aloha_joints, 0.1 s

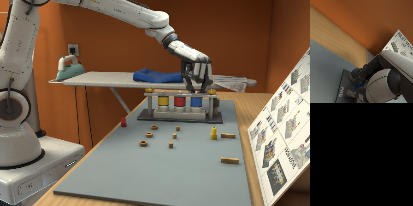R joints -56 11 98 -64 64 54, 504 426 90, 12 -12 -99, 99 10 11, 0, tips 21 55 176, 34 77 179, 8 73 177, -14 61 80, -31 59 72. Torso joints 368. Base. Camera 872 -500 320, -49 83 -26, 86 50 -1
[-0.979, 0.196, 1.718, -1.117, 1.119, 0.936, 0.00, 0.021, 0.055, 0.176, 0.034, 0.077, 0.179, 0.008, 0.073, 0.177, -0.014, 0.061, 0.080, -0.031, 0.059, 0.072, 0.368, 0.000, 0.000, 0.000]

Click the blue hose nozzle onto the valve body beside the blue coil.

[-0.979, 0.196, 1.724, -1.119, 1.111, 0.947, 0.00, 0.024, 0.064, 0.173, 0.032, 0.068, 0.175, 0.009, 0.073, 0.176, -0.014, 0.061, 0.080, -0.031, 0.059, 0.072, 0.368, 0.000, 0.000, -0.001]
